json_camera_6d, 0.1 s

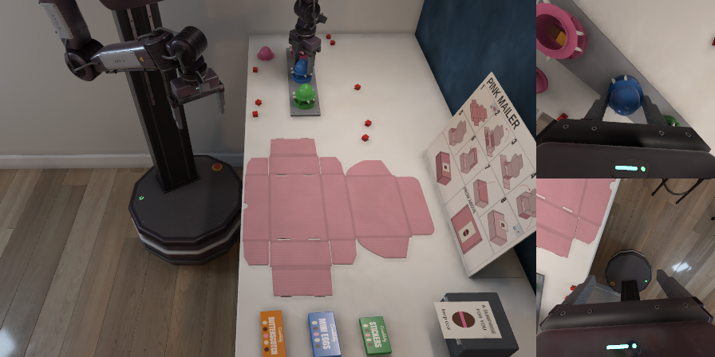R -180 -166 1094, 0 66 75, -86 38 -33, 110. L 124 -400 1461, 0 66 75, 65 57 -50, 60. Base. Camera 1698, -1 -66 -75
{"right": {"position": [-0.180, -0.166, 1.094], "rotation": [0.503, 0.650, -0.570, -0.865, 0.380, -0.328], "gripper": 0.110}, "left": {"position": [0.124, -0.400, 1.461], "rotation": [0.761, -0.491, 0.425, 0.649, 0.571, -0.502], "gripper": 0.060}, "base": [0.000, 0.000, 0.000]}

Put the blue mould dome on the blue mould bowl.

{"right": {"position": [-0.180, -0.166, 1.094], "rotation": [0.503, 0.650, -0.570, -0.865, 0.380, -0.329], "gripper": 0.110}, "left": {"position": [0.123, -0.401, 1.459], "rotation": [0.761, -0.491, 0.424, 0.649, 0.571, -0.503], "gripper": 0.066}, "base": [0.000, 0.000, 0.000]}
